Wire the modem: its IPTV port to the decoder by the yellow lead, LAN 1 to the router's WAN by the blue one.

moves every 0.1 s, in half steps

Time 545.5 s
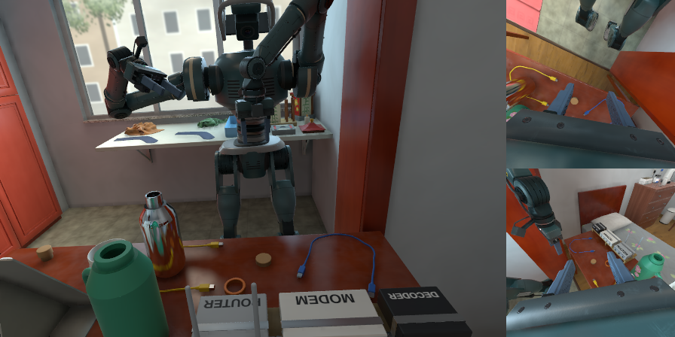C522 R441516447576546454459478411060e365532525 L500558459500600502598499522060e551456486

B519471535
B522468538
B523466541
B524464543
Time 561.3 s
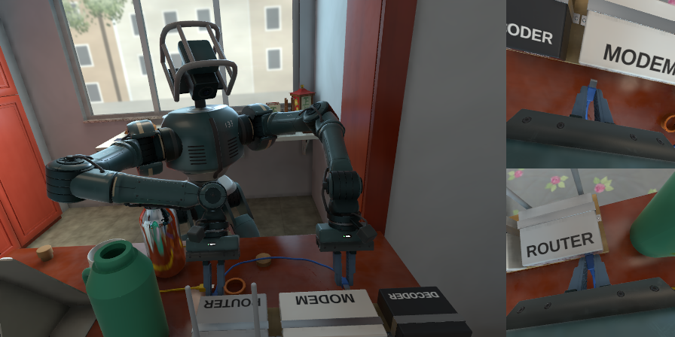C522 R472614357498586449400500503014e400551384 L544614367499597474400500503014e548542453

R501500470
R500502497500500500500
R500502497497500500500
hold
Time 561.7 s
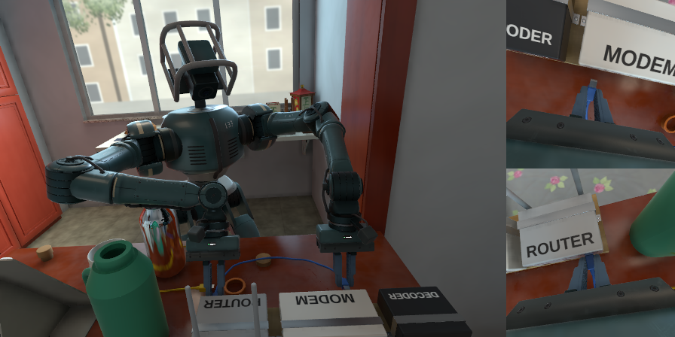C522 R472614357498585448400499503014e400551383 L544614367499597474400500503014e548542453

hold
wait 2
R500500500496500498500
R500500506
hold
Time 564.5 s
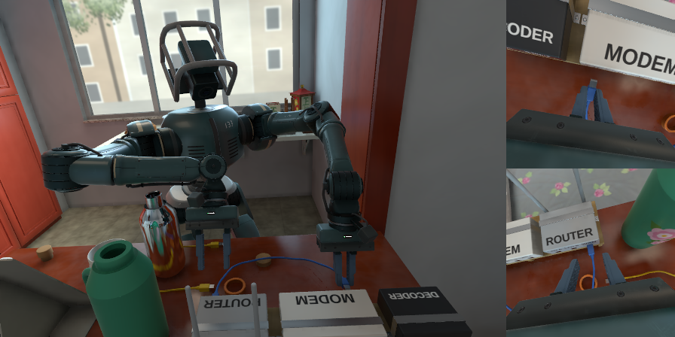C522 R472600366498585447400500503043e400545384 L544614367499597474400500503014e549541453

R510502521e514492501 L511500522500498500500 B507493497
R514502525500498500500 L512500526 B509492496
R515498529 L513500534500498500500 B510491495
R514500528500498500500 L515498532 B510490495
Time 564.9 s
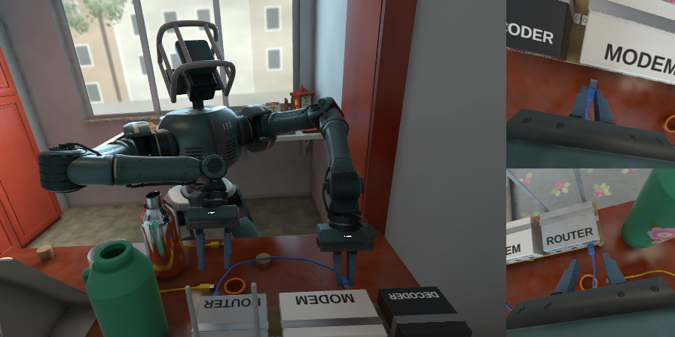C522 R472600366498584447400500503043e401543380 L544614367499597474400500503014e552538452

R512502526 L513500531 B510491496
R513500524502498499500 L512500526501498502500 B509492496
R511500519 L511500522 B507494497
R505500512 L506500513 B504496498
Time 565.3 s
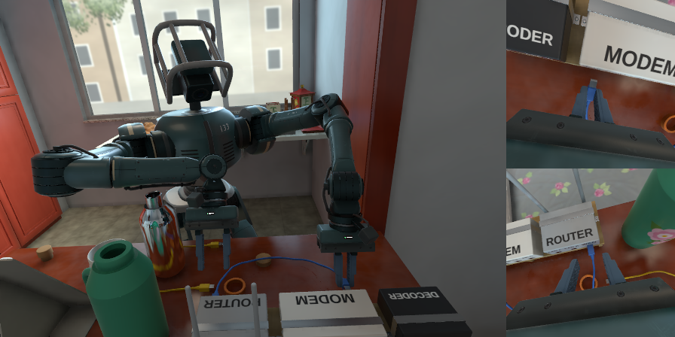C522 R472600365499585447400500503043e402543376 L544614366499597475400499503014e554536450

L502498506
R501500502
hold
hold
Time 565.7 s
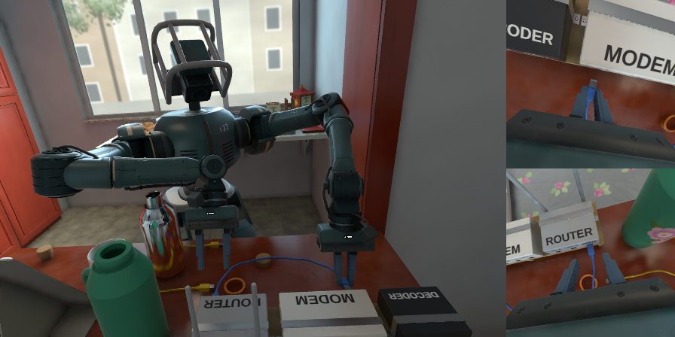C522 R472600366499585447400500503043e402543375 L544614367499597475400499503014e554535450

hold
R500500500 L499500498503500500500
L500500497507500499500e496514490
L500500494514500498500e489524481
L500500494520498499500
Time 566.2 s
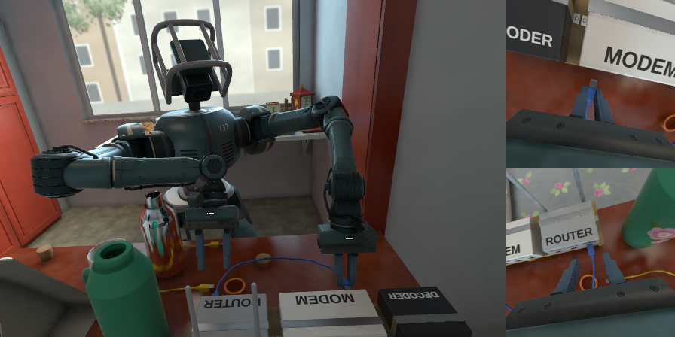C522 R472600366499585447400500503043e402543375 L544614366499598480400500503014e553538448

L499500493523498499500
L499498493523498499500
L499500496517498498500
L499500496511500498500
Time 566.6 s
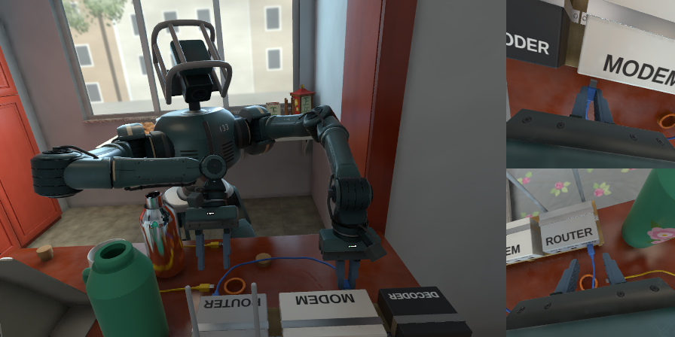C522 R472600366498585447400500503043e402543375 L544613365500600495400500501014e546543441

hold
hold
L501498502
hold
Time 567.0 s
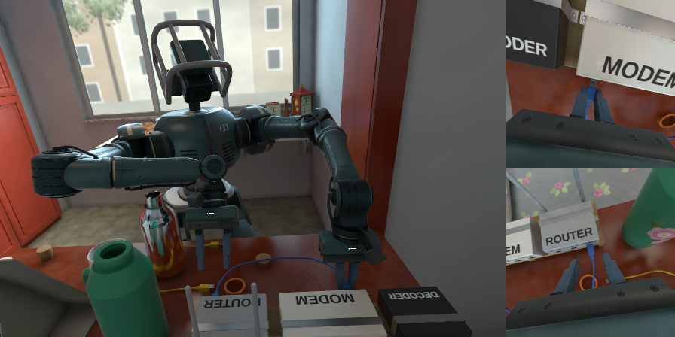C522 R472600366499585447400500503043e402543375 L544613364501600497400501501014e544544439

hold
L500500500501500502500
L500500497
L500500494
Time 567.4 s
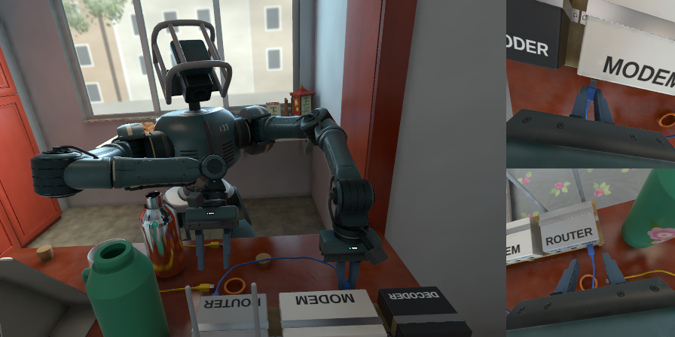C522 R472600366499585447400500503043e402543375 L544613364500600497400500501014e544544439

L501500492500498500500
L499500490
L498500489
L499500487
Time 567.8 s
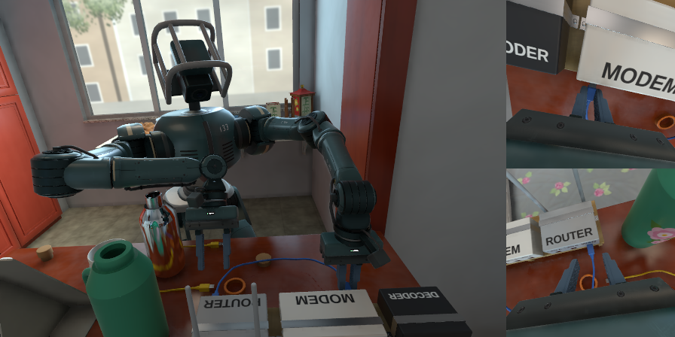C522 R472600366499585447400500503043e402543375 L544613362500600498400500500014e542546438

L501500489
L501500489
L499500487
L501500486
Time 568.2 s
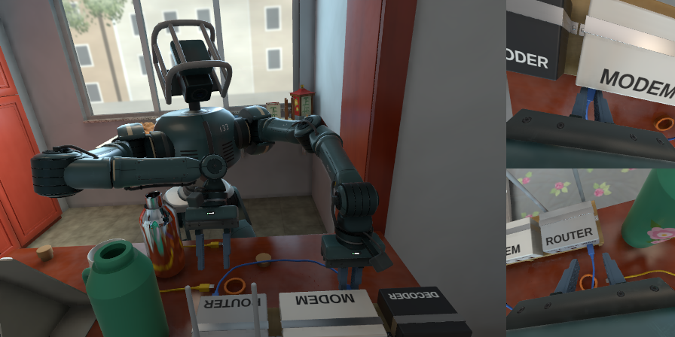C522 R472600366499585447400500503043e402543375 L544613360500600498400500500014e539548435

L500500484
L500500482
L502502477
L502502475
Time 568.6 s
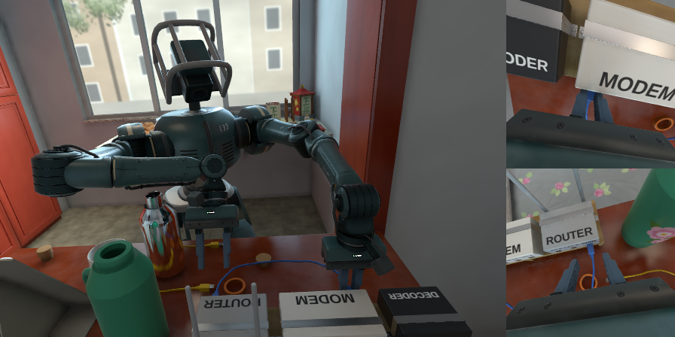C522 R472600366499585447400500503043e402543375 L544613360500600500400500500014e535551433

L500502497497500500500
L500502503497500500500
hold
hold
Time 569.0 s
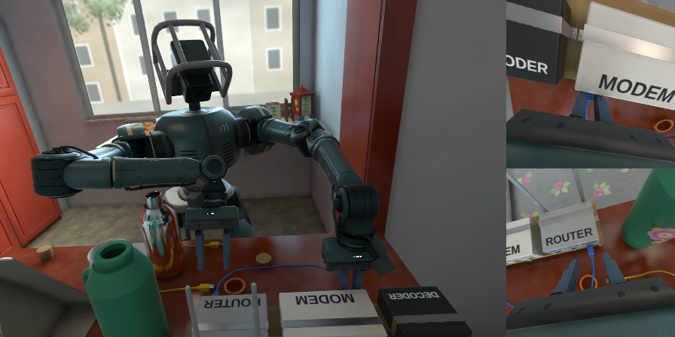C522 R472600366498585447400500503043e402543375 L544613359501600499400501501014e536550434

hold
hold
L500500506497500503500
L498500510
L499500511
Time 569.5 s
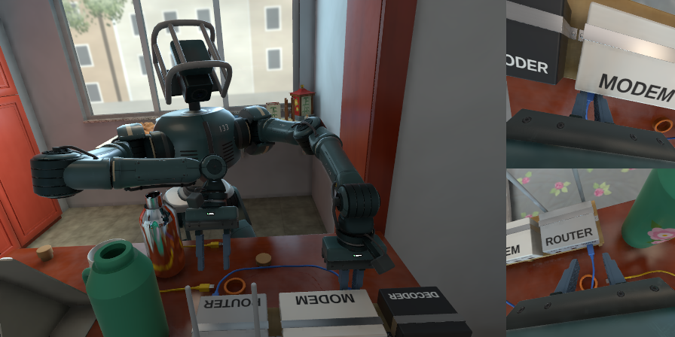C522 R472600365498585447400500503043e402543375 L544613359500600496400500500014e539548435

hold
hold
hold
L499498508503500500513
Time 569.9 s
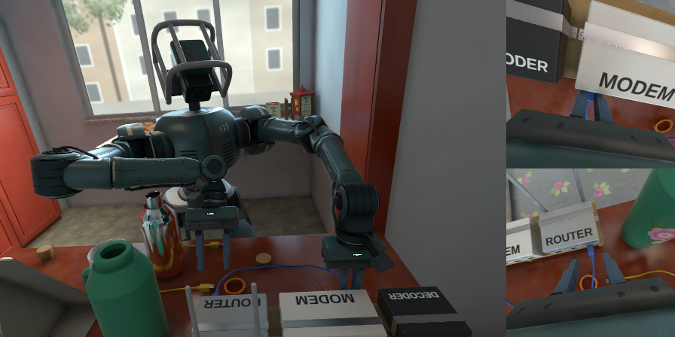C522 R472600365498585447400500503043e402543375 L544613359500600496400500500014e539548436

L500498506
L501498502502500499500
hold
hold
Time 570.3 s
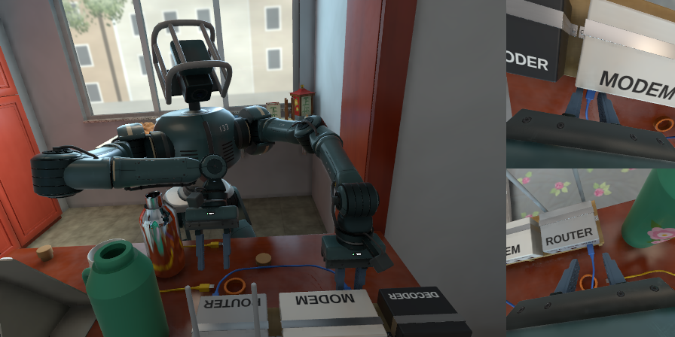C522 R472600366499585447400500503043e402543375 L544613360500600497400500500027e539548436

L498498501
L498492504
L499482508
R500500500503496500500 L494470518497496500500
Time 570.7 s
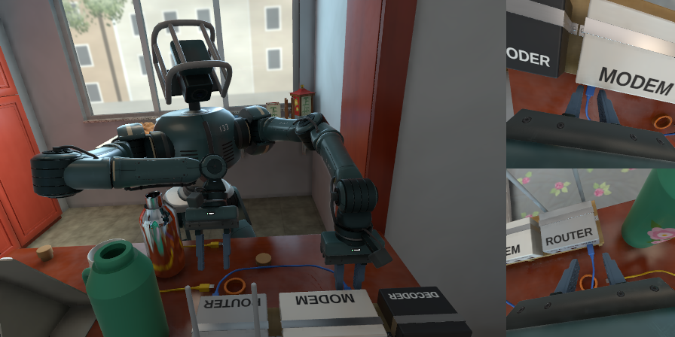C522 R472600366499585447400500503043e402543375 L544611361500600497400500500027e540546437

R501500502506490500500 L487464527493492501500
R503500503508480501500 L472468538486486499500
R504502505511472501500 L461478547480480499500
R504502505514466504500 L449486555476472497500e545438567
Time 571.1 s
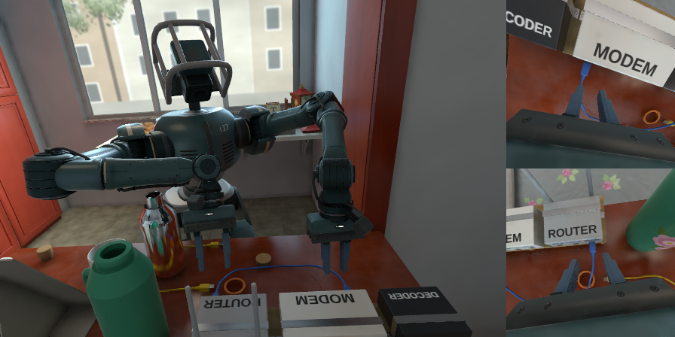C522 R473601366506588454401500487043e398544375 L538605370502599485401501488027e549534447

R502502506517460504500 L440492562472468495500e537446564
R502502506518456506500 L433496569469464492500e522450555
R502502506518454508500 L430496574468462491500e497440542
R502502506519452510500 L429498577468462488500e483448523
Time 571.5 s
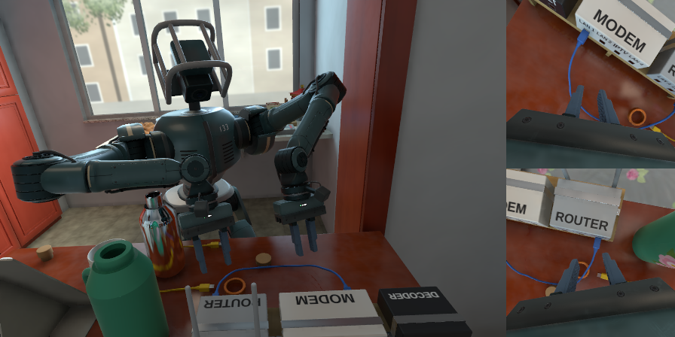C522 R473601367514594469410499457043e392545375 L524604384515592465407501463027e554522458

R498504507519452513500 L428498579471462485500e467458502
R495506510516452512500 L425498578475460487503e446464481
R491506514512450511500 L418500574486458491500e428466462
R483508517508450509500 L413504570499458498503e420478453
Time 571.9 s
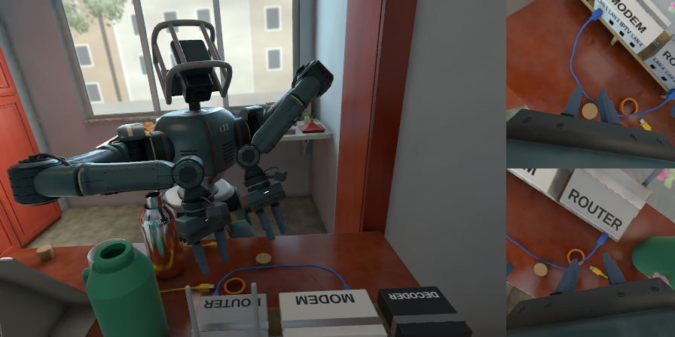C522 R472602370515598485431500428043e390547376 L509604400534584458421501439033e544513456

R477514520505452506500 L403508565509458508500e427492452
R474516525503454503500 L399510561516460515504e436504457
R472518529501454502500 L395510559519460518500
R471518528501452502500 L394510558517460520504
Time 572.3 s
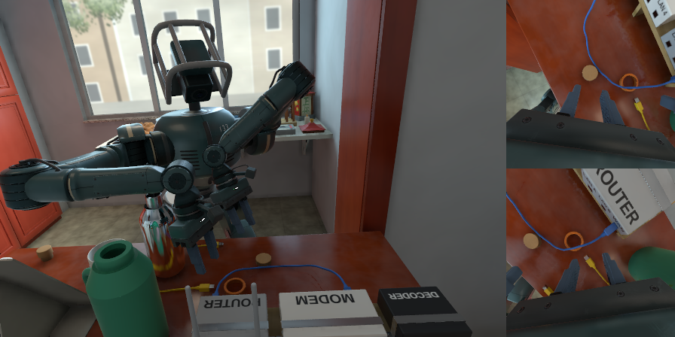C522 R467605375517598492459500409043e384549376 L488605413535591477442501419040e529513447

R470516526500452503500 L392510559515460524500
R471518525500454503500 L395512556513462524503
R477526522501460502500 L410520549510466521500
R482534519501468502500 L428530539509472516500
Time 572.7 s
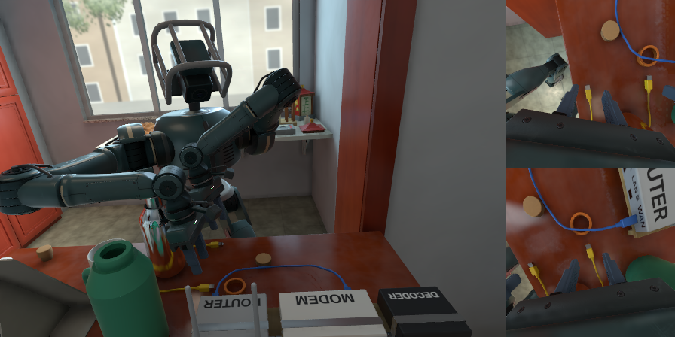C522 R461610380518598498489500401043e378552378 L468609424525597492464501407044e519517440

R491544514501480502500 L454540524505482512500
R497546508500490500500 L478544514504490507500
R500538503500496500500 L494538505
R502524499 L500526500
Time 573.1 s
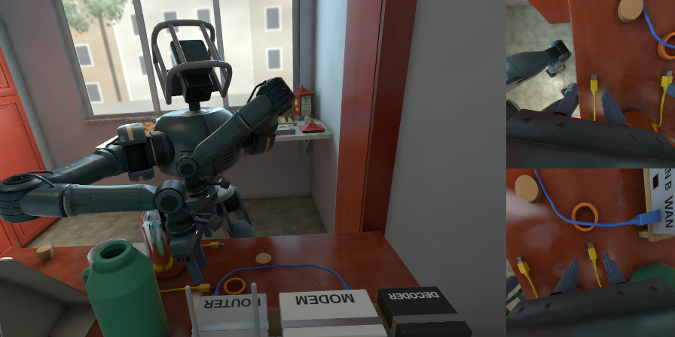C522 R460618382517598499496500400043e377557378 L464617427521598496470502405044e514522437

R503512500
hold
hold
hold
R500504497 L500506497497498500500
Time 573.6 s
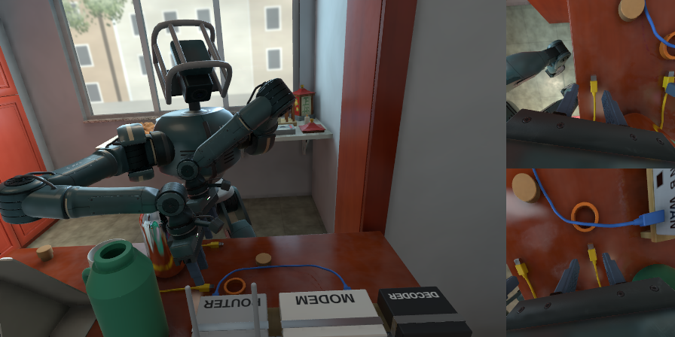C522 R461619382517598499496500400043e378557377 L464618427521598495470502404044e514522436

R500512497500500500497 L500516494497496500497
R500524497 L501528492497494500500
R502530496502502499493e502510499 L502536490498492501492
R503532497e503506497 L502536493498492501500
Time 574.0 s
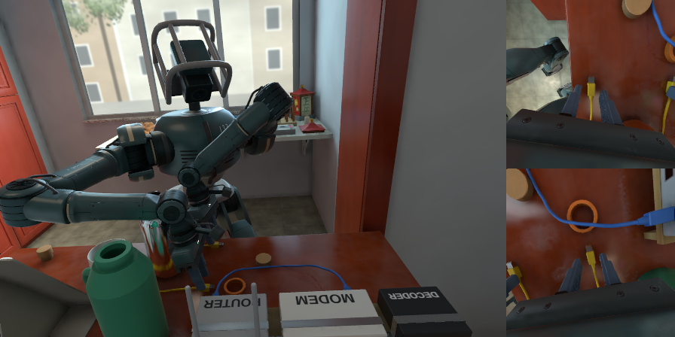C522 R461624381518598499495500400033e378559377 L464624425521598495475500403033e512525435

R503530497502500499496 L502532496499496498497
R502522499 L502524499
R500514500 L502514499500500500500
R501506502 L502506499
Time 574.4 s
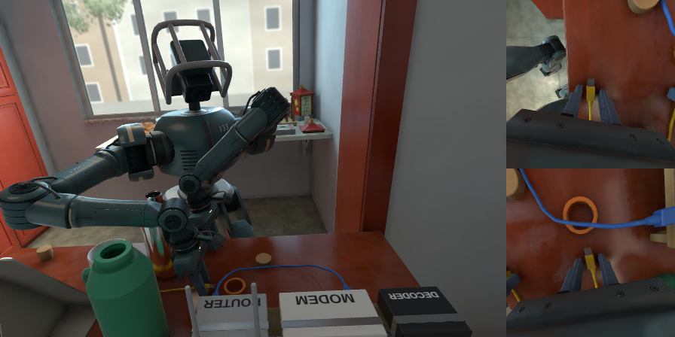C522 R461629381518598500495501400029e379560377 L464628424521598495476500403030e510527433

hold
L500500500
R500500500500500500470 L498500501500500500470
hold
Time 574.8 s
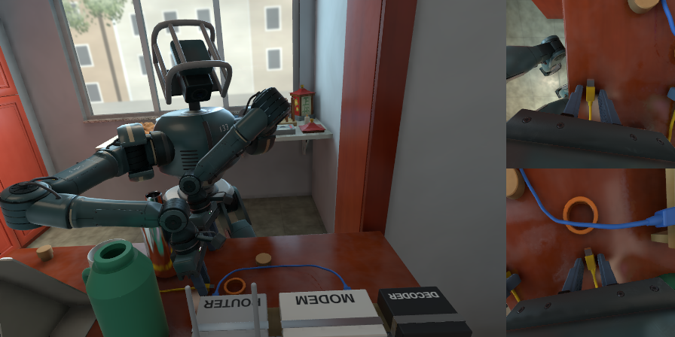C522 R461629381518598500495501400022e379561377 L464628424521598495476500403025e510527433

L500500500
hold
hold
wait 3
R500488500 L500490500
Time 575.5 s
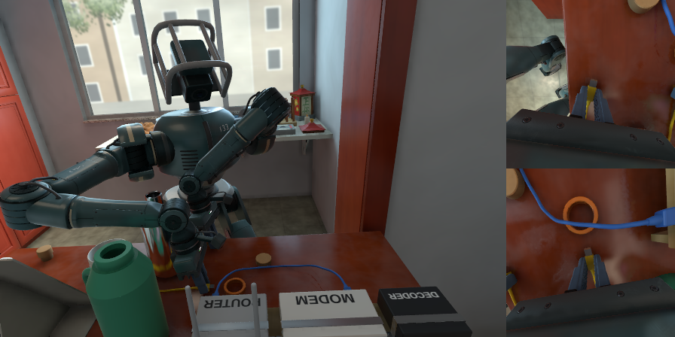C522 R461629381518598500495501400014e379561377 L464628424521598495476500403014e510527433

R500476500 L500476500
R497452500 L500452500
R496432498498502501500 L500430497
R493410498 L500410494500502500500
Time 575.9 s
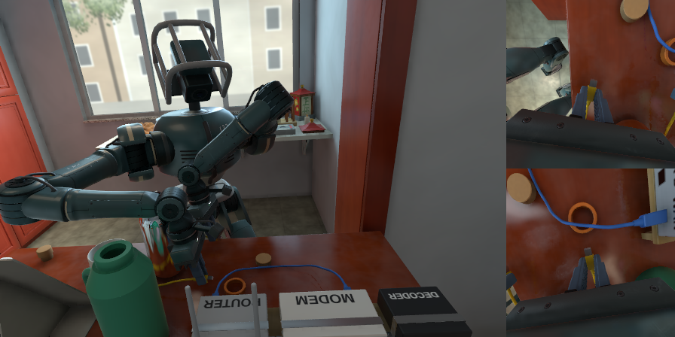C522 R461620380518598499495500400014e378557377 L464619424521598494476500403014e513523436

R490400498500504500500 L498398491500504500500
R487392498500506500500 L496390490500506500500
R485390497500506500500e488454510 L497388487500508497500
R485388497499506498500e488450513 L497386487500508497500
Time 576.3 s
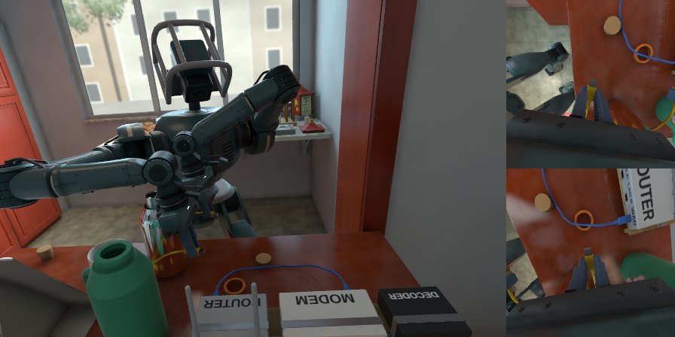C522 R459597380519598499492500400014e374548379 L464597422521597493472499404014e519514443

R485388497499506498500e491452514 L497386487500508500500
R485388497500506500500e496458511 L498386489500508500500
R486388496500506500500e502456511 L499388487500508500500
R486388496498506501500 L497388487500506497500
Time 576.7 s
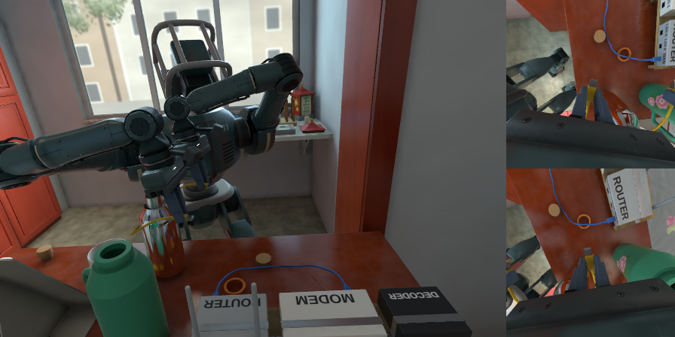C522 R455574380520598498487500401014e373539382 L463573420521597492467500406014e521507449

R486388496498506501500 L497388487500506497500
R486388496500506500500 L497388487499508498500
R486390496499506498500 L500390484500508500500
R493400495499506498500 L507400483499508498500e481474524
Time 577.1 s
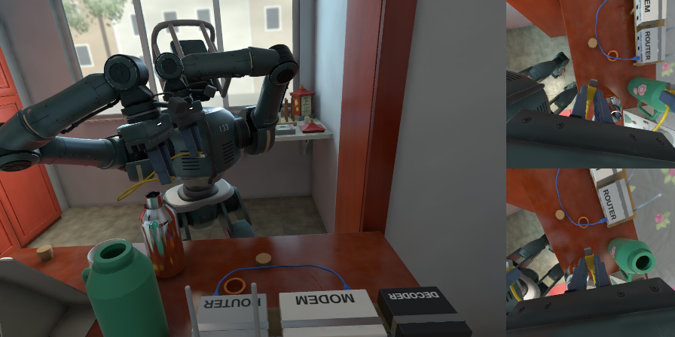C522 R452550379520598496484500401014e375530384 L462549417522597491462500408014e518501454

R503416495500508497500e517450520 L519416479497510497500e482470531
R522446492499514496500e517452520 L540446470498512494500e501480526
R540474489496518493500e522468510 L564476463496514493500e521490521
R558504484496520490500e528486499 L585504455495518491500e541498520
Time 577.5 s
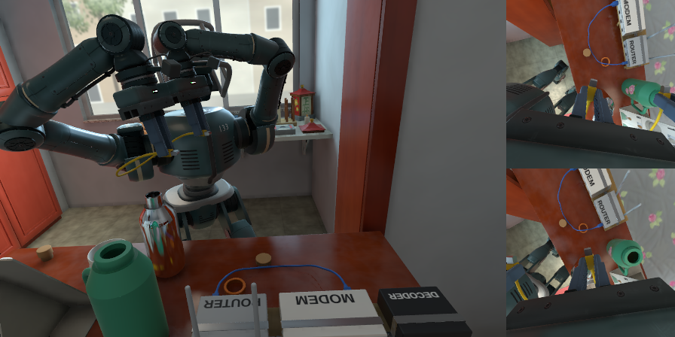C522 R456537378523597494475499403014e380521387 L470537412524596488454500411014e518497459

R568520484496522490500 L597522450494520490500e556508515
R571528484495522488500 L601528449492520491500
R572528482495524488500 L604528449492518491500
R572528482495524488500 L604528449492518491500
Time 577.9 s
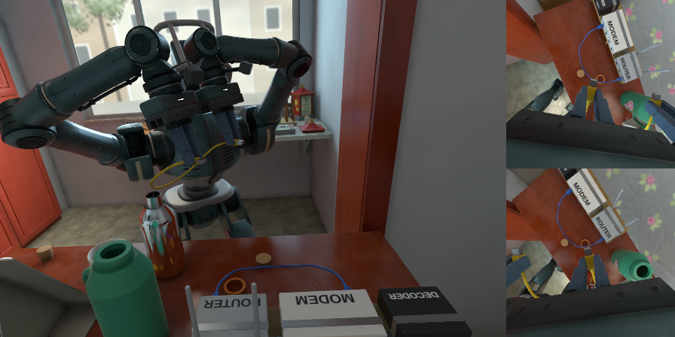C522 R470542374528595487459499409014e387520386 L490542401528594480442500418014e531500461

R572526482495522488500 L601528449494520490500
R571528481495522488500 L600528450492520491500
R569528482494524490500 L601526449492520491500
R569526482494524490500 L601528449491518492500
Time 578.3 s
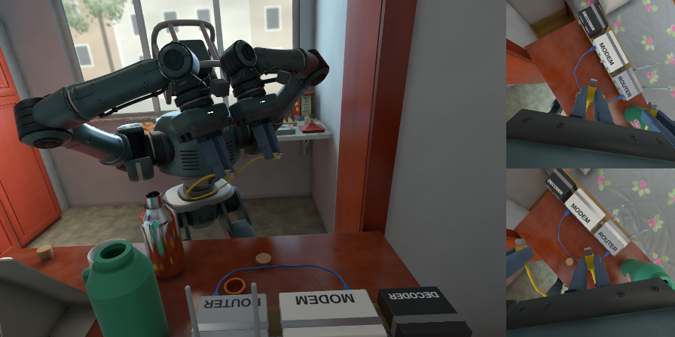C522 R485548370532592478444500417014e397520385 L511547390530591471431500428014e543507462

R569526482494524490500 L600528450491520492500
R566534485493526492500 L597534453492522494500
R563542487496530495500 L592542457496524495500
R557556493501534502500 L585558463501528502500
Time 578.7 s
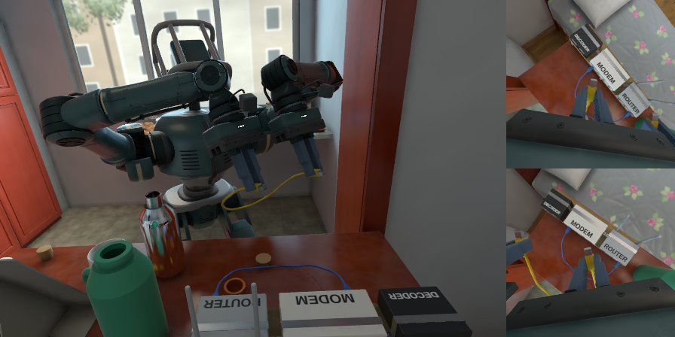C522 R499555366531590468429500430014e410520385 L532554380528588463420500440014e554516464

R550570496507540505500 L574572470507534505500
R545582500511546506500 L567582476511538506500
R544588502515548508500 L565588480514540507500
R544590504515548508500 L564590482517540507500
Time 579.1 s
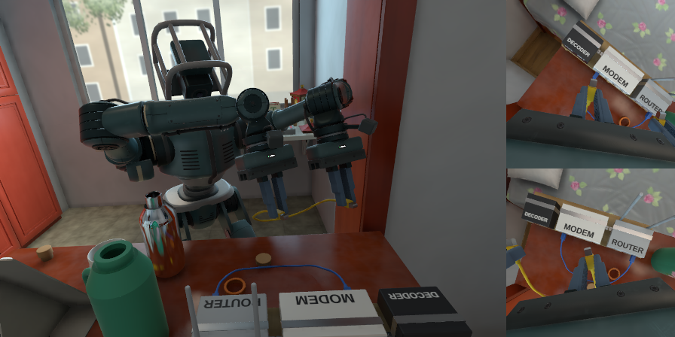C522 R509571366516593468410500455014e427525387 L546571374515592464407500462014e563528465

R543590507517548507500 L564592482518542506500
R543588507517548504500 L562590483517540504500
R541588507517546501500 L558590484515538503500
R535586507514538501500 L549586486514532501500
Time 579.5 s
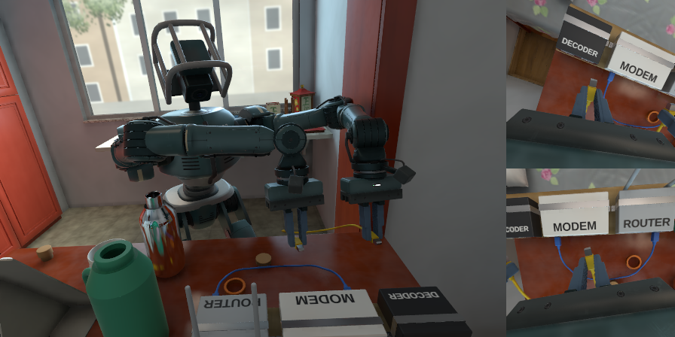C522 R518590367502597477401500489014e443536391 L559590371502596474401499490014e564541459

R528582505510528499500 L537584491510526499500
R517578504506516500500 L523580496506516498500
R507574502503508500500 L510574499
R503562497 L503562497
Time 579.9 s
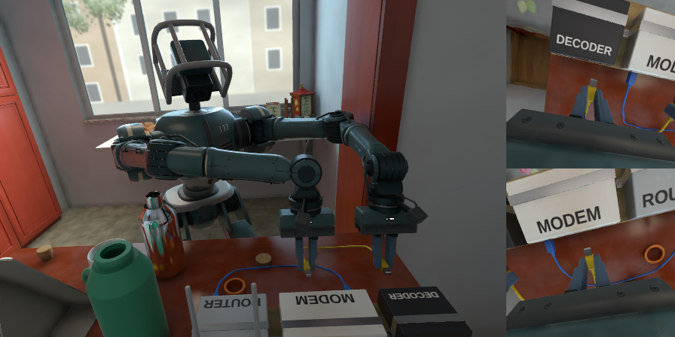C522 R522607368499598482400499503014e450546393 L565607369500598479400500502014e563550455

R502548493 L500550494500500500500
R499530490 L499532490
R498516489 L498516489
R498506489 L499504490
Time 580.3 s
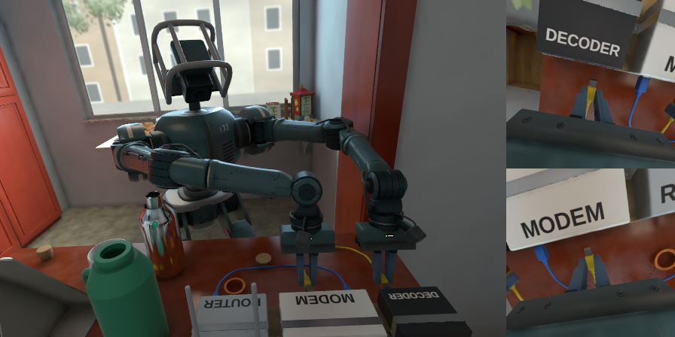C522 R522614366499598482400500503014e451550392 L565614367500598479400500503014e562554453

R501502492 L501500492
hold
L499500498
hold
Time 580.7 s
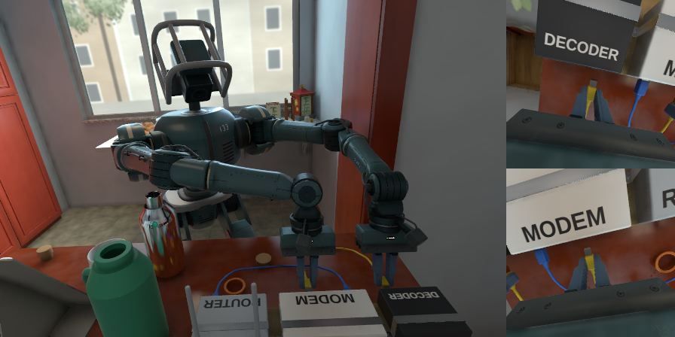C522 R522615365499598482400500503014e451551393 L565614366500598479400500502014e561554452

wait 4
L501500502
hold
hold
hold
R500500497
R503500495502500499500
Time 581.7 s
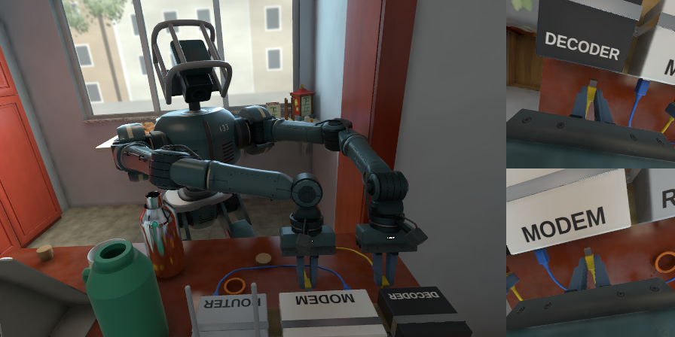C522 R522614364499598482400500503014e451551393 L565614366500598479400500502014e561554453

R503500492
R502500490
R501500489
R499500487
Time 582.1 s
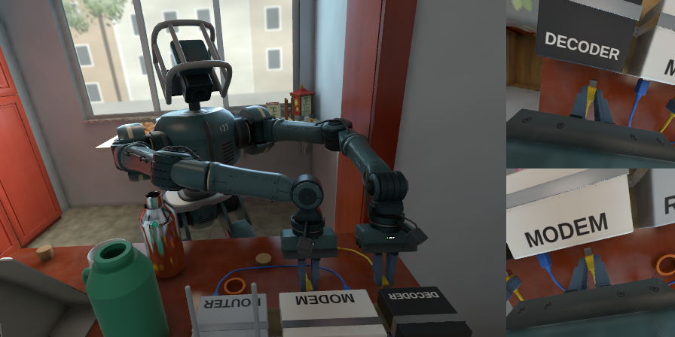C522 R523615362500599483400500503014e452552393 L565614366500598479400500502014e561554453

R499500487
R501500489
R501500489
R501500489
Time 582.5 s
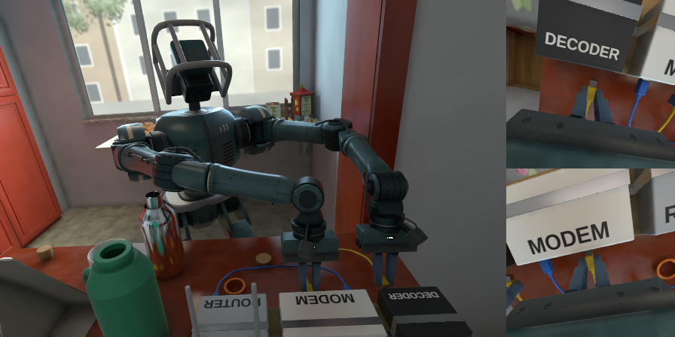C522 R523615360500599483400500503014e453553394 L565614366500598479400500502014e561554453

R499500487
R499502487 L500500500
R500502484499500498500
R500502482
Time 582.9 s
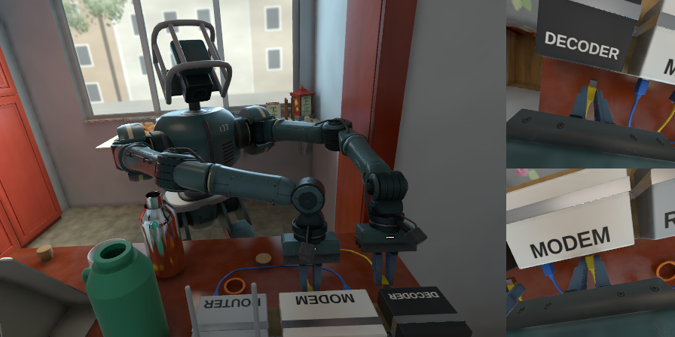C522 R522614358500599483400500503014e453553394 L565614367500598479400500502014e561554453

R500502479
R500502476
R500502473
R501502470496500498500
